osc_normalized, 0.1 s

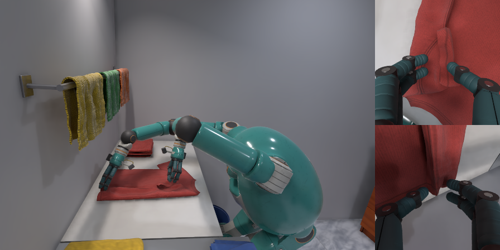R 723 9 818, 36 52 -77, -12 85 52, 27, tips 0 -23 145, 12 22 147, -12 21 146. L 432 -31 832, 23 41 -88, 30 -89 -34, 29, tips 0 24 145, 12 -23 146, -12 -22 146. Base. Camera 473 824 1356, -11 -95 -29, -99 10 6

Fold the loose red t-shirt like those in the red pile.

[-0.006, -0.013, 0.035, -0.021, -0.003, -0.007, 0.56, 0.000, 0.000, 0.000, 0.000, 0.000, 0.000, 0.000, 0.000, 0.000, 0.000, -0.011, 0.041, -0.027, 0.020, -0.018, 0.54, 0.000, 0.000, 0.000, 0.000, 0.000, 0.000, 0.000, 0.000, 0.000, 0.000, 0.000, 0.000]
